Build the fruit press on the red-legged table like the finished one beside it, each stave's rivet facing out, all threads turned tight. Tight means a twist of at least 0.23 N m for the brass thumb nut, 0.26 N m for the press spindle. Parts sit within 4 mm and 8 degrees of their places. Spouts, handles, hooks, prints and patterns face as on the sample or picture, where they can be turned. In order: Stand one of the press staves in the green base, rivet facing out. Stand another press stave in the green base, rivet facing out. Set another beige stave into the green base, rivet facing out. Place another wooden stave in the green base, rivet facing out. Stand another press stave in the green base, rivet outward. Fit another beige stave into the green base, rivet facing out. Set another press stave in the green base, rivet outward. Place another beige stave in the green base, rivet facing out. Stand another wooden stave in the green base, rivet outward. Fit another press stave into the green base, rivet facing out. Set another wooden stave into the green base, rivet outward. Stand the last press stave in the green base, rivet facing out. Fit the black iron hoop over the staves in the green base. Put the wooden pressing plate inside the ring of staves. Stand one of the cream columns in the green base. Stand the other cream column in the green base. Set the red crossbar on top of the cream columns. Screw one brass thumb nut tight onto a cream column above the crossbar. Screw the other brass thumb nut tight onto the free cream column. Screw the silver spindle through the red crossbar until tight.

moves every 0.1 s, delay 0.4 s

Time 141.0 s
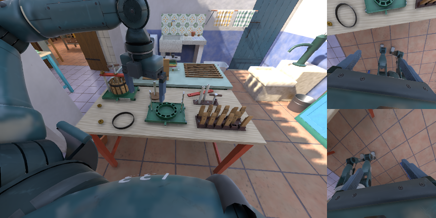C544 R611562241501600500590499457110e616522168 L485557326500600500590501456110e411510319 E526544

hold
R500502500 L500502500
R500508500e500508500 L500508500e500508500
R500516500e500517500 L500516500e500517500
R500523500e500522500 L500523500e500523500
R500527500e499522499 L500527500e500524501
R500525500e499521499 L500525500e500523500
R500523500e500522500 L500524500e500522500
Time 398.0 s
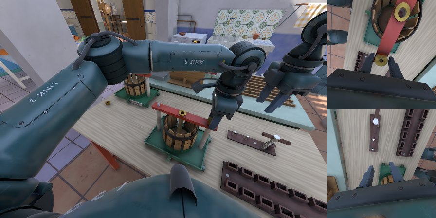C543 R587563320500600500488500401044e624516257 L544577313500600500521500598040e468523313 E507543

L500500500501447500500
L500500500501447500500
L500500500501446500500
L500500500501446500500
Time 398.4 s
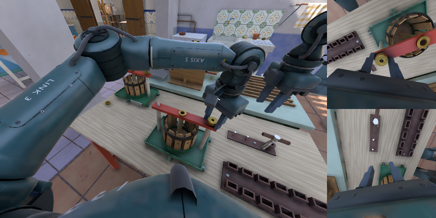C543 R587563320500600500488500401044e624516257 L544576313500600500446500584040e468521313 E507543

L500500499500446500500
L500500500500447500500
L500500500501447500500
L500500500501446501500
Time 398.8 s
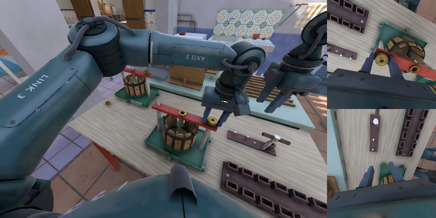C543 R587563320500600500488500401044e624516257 L544577313500600500402500521040e469517311 E507543

L500499500500446500500
L500499500500458500500
L499500500500479500500
hold
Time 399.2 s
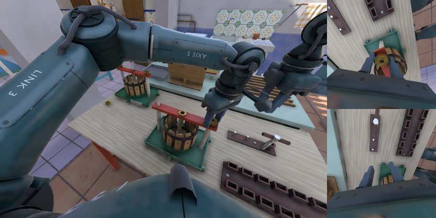C543 R587563320500600500488500401044e624516257 L544577313500600500416500446040e469513310 E507543

hold
L500500500500500500460
hold
hold
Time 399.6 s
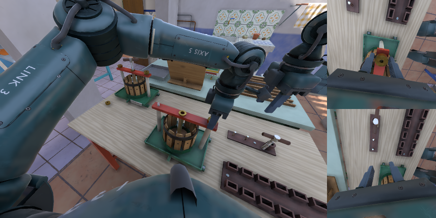C543 R587563320500600500488500401044e624516257 L544577313500600500450500413040e470510308 E507543

hold
L500500501500504500500
L500500501500522500500
L500500501500540500500
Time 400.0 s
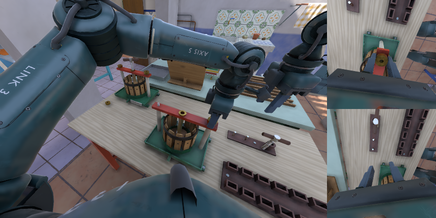C543 R587563320500600500488500401044e624516257 L543577313500600500451500413031e469510308 E507543

L500500500500550500500
L500500500499552500500
L500500500499552500500
L500500500499552500500
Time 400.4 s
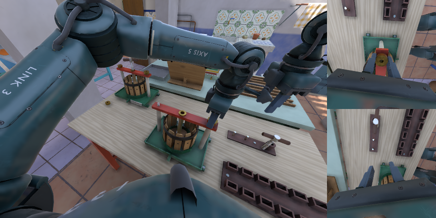C543 R587563320500600500488500401044e624516257 L543577313500600500433500426030e469511309 E507543

L500500500499552500500
L500500500499551501500
L500500501499551501500
L500500501499552501500
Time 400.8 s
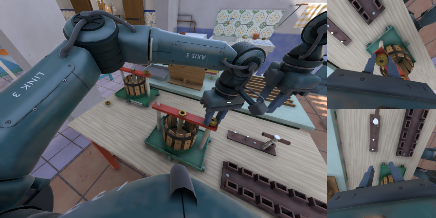C543 R587563320500600500488500401044e624516257 L543577313500600501400500492030e469515311 E507543

L500500501499552501500
L500500501499552501500
L500500501499552501500
L501500501499552500500
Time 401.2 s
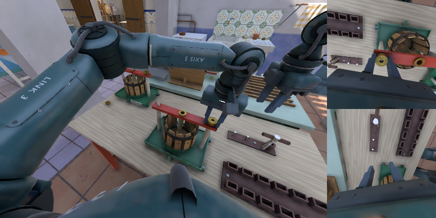C543 R587563320500600500488500401044e624516257 L544577313500600501422500562030e468519312 E507543

L501500501499552500500
L501500500499550500500
L501500500499543500500
L500500500499535500500
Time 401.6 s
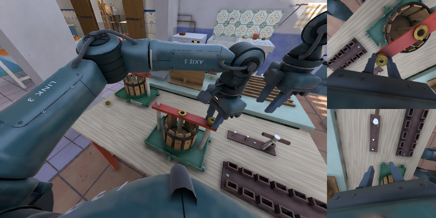C543 R587563320500600500488500401044e624516257 L543577313500600500486500599030e468522313 E507543

L500500501499531501500
L500500500498531501500
L501500500498531501500
L501500500498530501500
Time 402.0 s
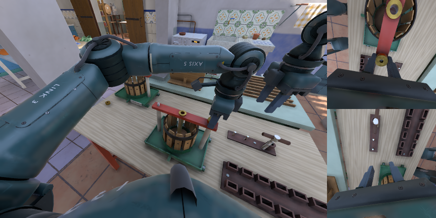C543 R587563320500600500488500401044e624516257 L544577313500600501551499586030e468525314 E507543

L501500500499530501500
L500500500499531501500
L500500500499531501500
L500500500499530501500
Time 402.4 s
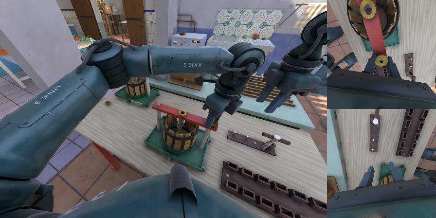C543 R587563320500600500488500401044e624516257 L543577313500600501581499559030e468526314 E507543

L501500500499530501500
L501500500498531501500
L500500500499531501500
L500500500499530501500
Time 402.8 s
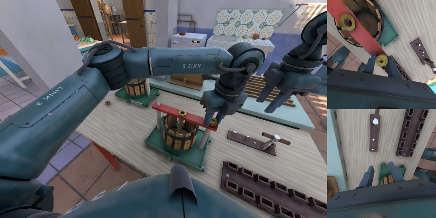C543 R587563320500600500488500401044e624516257 L543577313501600501599499513030e468528315 E507543

L500500501499530501500
L501500501499530501500
L501500500499531501500
L501500500500531501500
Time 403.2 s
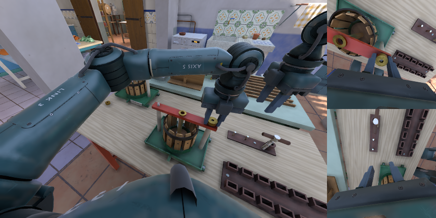C543 R587563320500600500488500401044e624516257 L543577313501600501595499469030e468529315 E507543

L500500500500530501500
L500500501499530501500
L500500501499531501500
L501500501500529501510
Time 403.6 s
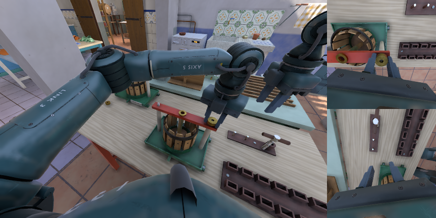C543 R587563320501600500488500401044e624516257 L544577313501600500572500430030e468530315 E507543

L501500501500518501500
hold
hold
L499500499500496500500
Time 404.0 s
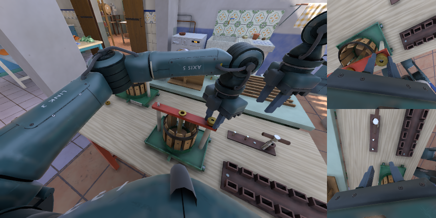C543 R587563320500600500488500401044e624516257 L543577313500600500535500406032e468531315 E507543

L500500499500478500500
L500500500500458500500
L500500500501449500500
L500500500501447500500
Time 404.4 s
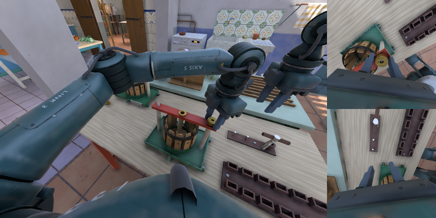C543 R587563320500600500488500401044e624516257 L544577313500600500525500403040e469531315 E507543

L500500500501446500500
L500500500501446500500
L500500500501446500500
L500500500501446500500
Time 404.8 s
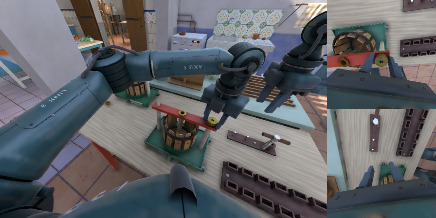C543 R587563320500600500488500401044e624516257 L544577313500600500568500427040e469530315 E507543

L500500500500447500500e498492499
L500500500500447499500
L499500501501446500500
L500500500501446500500
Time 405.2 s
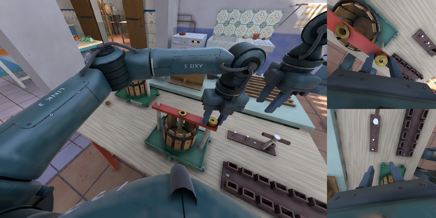C543 R587563320500600500488500401044e624516257 L544577313499600500600501507040e469528314 E507543

L500500500501446500500
L500500500501447500500
L500500500501447500500
L500500500500446500500
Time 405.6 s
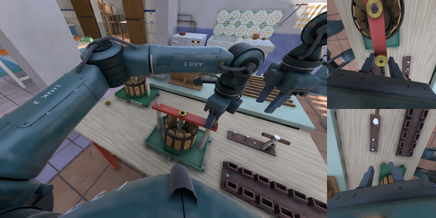C543 R587564320500600500488500401044e624516257 L543577313500600500566500575040e468526314 E507543

L500500500500446500500
L500500500501446500500
L500500500501447500500
L500500500501447500500
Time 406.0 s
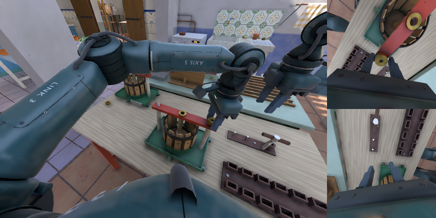C543 R587564320500600500488500401044e624516257 L544577313500600500494500600040e468523313 E507543

L500500500501446500500
L500500500501446500500
L500500500500446500500
L500500500500447500500e502488495
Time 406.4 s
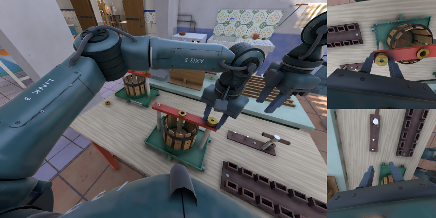C543 R587564320500600500488500401044e624516257 L543577313500600500425500566040e468520313 E507543

L500500500501447500500
L500500500501446501500
L500500499500446500500
L500500500500450500500
